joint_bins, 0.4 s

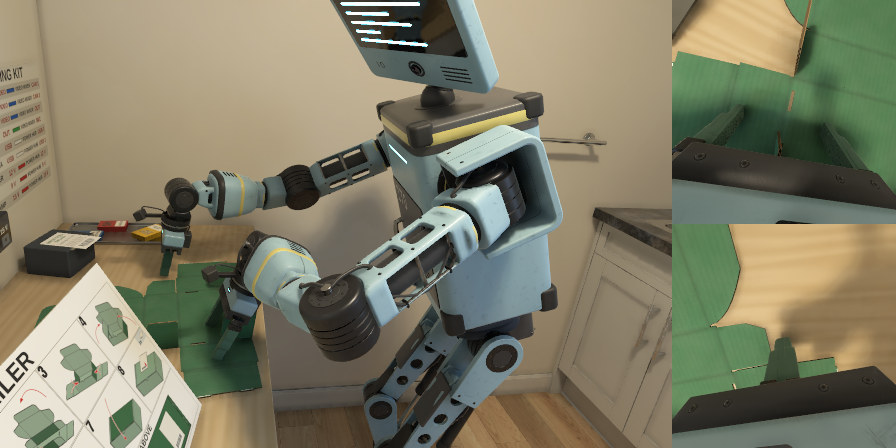R joints 77 3 -39 44 31 -82 10, 670 -136 20, 21 4 -98, 23 -97 1, 0. L joints 79 33 -84 106 35 -85 89, 508 145 18, 45 11 -89, 24 -97 0, 106. Torso joints 464. Base. Camera 398 982 599, -13 -93 -36, -99 10 9

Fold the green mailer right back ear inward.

129 127 128 124 128 130 127 1 128 128 128 128 128 128 128 245 128 128 128 128
